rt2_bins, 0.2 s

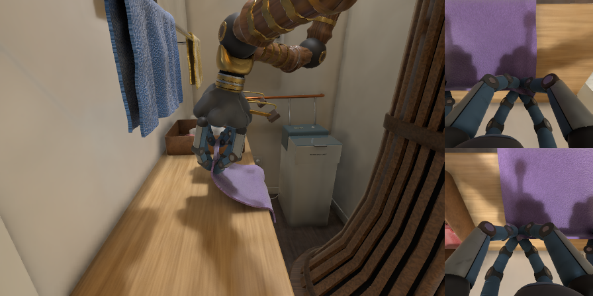R 573 -16 971, 23 0 -97, 68 71 16, 9, tips 0 -16 176, 14 -2 176, -1 13 175, -15 0 176. L 572 149 971, 23 0 -97, -69 70 -16, 8, tips 0 16 177, 14 3 176, -1 -11 174, -11 -1 173. Base. Camera 534 632 1202, 3 -93 -36, -100 -2 -3

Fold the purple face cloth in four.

0 131 128 126 128 128 128 255 128 128 128 128 128 128 128 128 128 128 128 128 131 128 127 128 128 128 255 128 128 128 128 128 128 128 128 128 128 128 128 128 128 128
